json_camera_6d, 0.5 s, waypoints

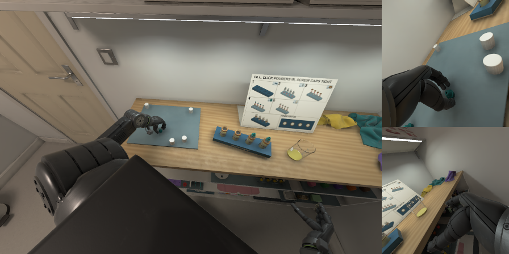R 431 294 473, 2 -54 84, 100 2 -1, 81, tips 13 -10 103, 18 89 104, 4 90 105, -11 90 102, -24 88 86. L -177 16 739, 0 61 79, -62 62 -48, 28, tips 12 -19 105, 20 -59 106, 5 -59 106, -8 -34 55, -18 -33 50. Base. Head 36 52. Camera 1473, 0 -61 -79
{"right": {"position": [0.431, 0.294, 0.473], "rotation": [0.011, -0.844, -0.536, 1.000, 0.018, -0.007], "gripper": 0.081, "thumb": [0.013, -0.010, 0.103], "index": [0.018, 0.089, 0.104], "middle": [0.004, 0.090, 0.105], "ring": [-0.011, 0.090, 0.102], "little": [-0.024, 0.088, 0.086]}, "left": {"position": [-0.177, 0.016, 0.739], "rotation": [0.786, 0.489, -0.378, -0.618, 0.621, -0.482], "gripper": 0.028, "thumb": [0.012, -0.019, 0.105], "index": [0.020, -0.059, 0.106], "middle": [0.005, -0.059, 0.106], "ring": [-0.008, -0.034, 0.055], "little": [-0.018, -0.033, 0.050]}, "base": [0.000, 0.000, 0.000], "head": [0.626, 0.910]}

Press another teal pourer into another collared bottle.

{"right": {"position": [0.431, 0.294, 0.473], "rotation": [0.011, -0.844, -0.536, 1.000, 0.018, -0.007], "gripper": 0.081, "thumb": [0.013, -0.010, 0.103], "index": [0.018, 0.089, 0.104], "middle": [0.004, 0.090, 0.105], "ring": [-0.011, 0.090, 0.102], "little": [-0.024, 0.088, 0.086]}, "left": {"position": [-0.177, 0.016, 0.739], "rotation": [0.786, 0.489, -0.378, -0.618, 0.621, -0.482], "gripper": 0.016, "thumb": [0.013, -0.025, 0.105], "index": [0.020, -0.053, 0.105], "middle": [0.005, -0.053, 0.106], "ring": [-0.008, -0.034, 0.055], "little": [-0.017, -0.033, 0.049]}, "base": [0.000, 0.000, 0.000], "head": [0.626, 0.910]}
